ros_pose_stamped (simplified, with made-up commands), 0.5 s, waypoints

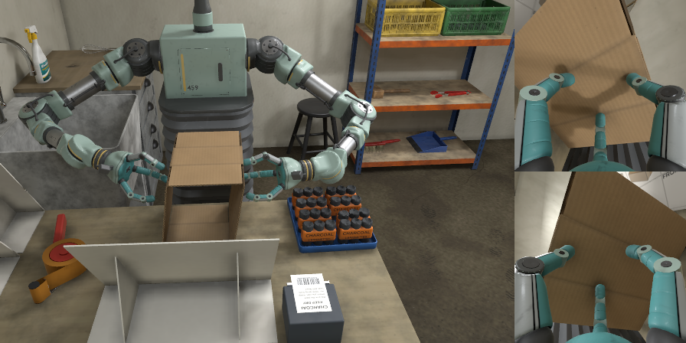R 502 -128 1038, 34 91 -23, -12 -20 -97, 84, tips 0 -50 147, 44 25 147, -43 25 147. L 504 113 1036, 16 -99 0, 5 0 100, 85, tips 0 51 147, 44 -25 147, -44 -25 147. Base. Camera 1528 53 1695, -85 7 -53, 8 100 0
right_pose: {position: {x: 0.5023, y: -0.1277, z: 1.0381}, orientation: {x: -0.768, y: 0.158, z: -0.097, w: 0.613}}
right_gripper: {position: 0.0843}
right_thumb: {thumb_x: 0.0000, thumb_y: -0.0499, thumb_z: 0.1465}
right_index: {index_x: 0.0436, index_y: 0.0254, index_z: 0.1469}
right_middle: {middle_x: -0.0433, middle_y: 0.0251, middle_z: 0.1469}
left_pose: {position: {x: 0.5039, y: 0.1134, z: 1.0360}, orientation: {x: 0.705, y: 0.076, z: 0.040, w: 0.704}}
left_gripper: {position: 0.0852}
left_thumb: {thumb_x: 0.0000, thumb_y: 0.0512, thumb_z: 0.1471}
left_index: {index_x: 0.0438, index_y: -0.0249, index_z: 0.1471}
left_middle: {middle_x: -0.0437, middle_y: -0.0250, middle_z: 0.1468}
base: {forward: 0.0000, left: 0.0000, turn_left: 0.000}

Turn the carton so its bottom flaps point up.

right_pose: {position: {x: 0.5022, y: -0.1215, z: 1.0379}, orientation: {x: -0.768, y: 0.158, z: -0.096, w: 0.613}}
right_gripper: {position: 0.0850}
right_thumb: {thumb_x: 0.0000, thumb_y: -0.0499, thumb_z: 0.1467}
right_index: {index_x: 0.0436, index_y: 0.0252, index_z: 0.1466}
right_middle: {middle_x: -0.0446, middle_y: 0.0258, middle_z: 0.1465}
left_pose: {position: {x: 0.5047, y: 0.1181, z: 1.0370}, orientation: {x: 0.769, y: 0.154, z: 0.091, w: 0.614}}
left_gripper: {position: 0.0853}
left_thumb: {thumb_x: 0.0000, thumb_y: 0.0510, thumb_z: 0.1471}
left_index: {index_x: 0.0437, index_y: -0.0249, index_z: 0.1471}
left_middle: {middle_x: -0.0434, middle_y: -0.0253, middle_z: 0.1471}
base: {forward: 0.0000, left: 0.0001, turn_left: 0.000}
